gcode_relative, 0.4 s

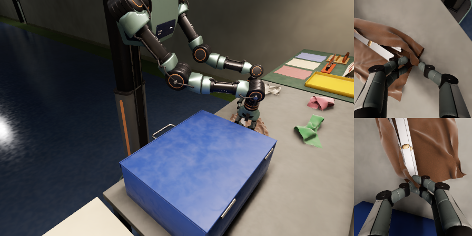R 561 -94 881, -5 24 -97, 99 -10 -8, 0, tips 0 -2 141, 12 5 145, -12 1 143. L 530 119 856, -17 -37 -92, -52 82 -23, 21, tips 0 20 145, 12 -18 146, -12 -18 146. Base. Camera 541 -968 1458, -29 79 -54, 94 35 0

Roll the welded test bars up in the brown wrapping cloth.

T2 G91 G1 X0.0 Y-0.3 Z-1.7 A0.0 B0.0 C0.0 S22.0
